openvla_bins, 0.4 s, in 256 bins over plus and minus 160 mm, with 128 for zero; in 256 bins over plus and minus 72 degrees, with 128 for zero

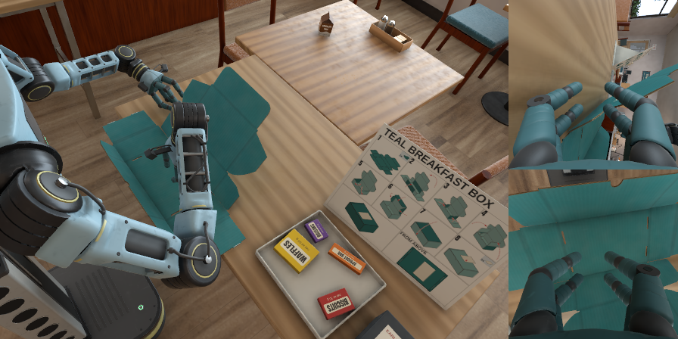R -206 -1 941, -29 50 82, -47 -82 34, 30, tips 18 -24 131, 19 23 131, -19 24 131, -19 -23 131. L -263 -231 1189, 77 63 7, 40 -40 -82, 30, tips 19 23 131, 19 -23 131, -19 -23 131, -19 23 131. Base. Camera 899, 11 -59 -80

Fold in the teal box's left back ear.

122 115 156 124 131 115 69 128 128 128 128 128 128 128 128 128 128 128 128 128 128 128 128 128 128 67 128 128 128 128 128 128 128 128 128 128 128 128 128 128 128
